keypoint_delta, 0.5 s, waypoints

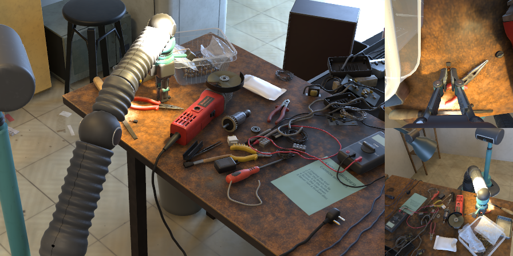R -64 1080 1623, 0 100 0, 50 0 -87, 7. Camera 1095, 1 59 80, 100 -2 0

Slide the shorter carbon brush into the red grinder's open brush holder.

R482426484582490459586476485
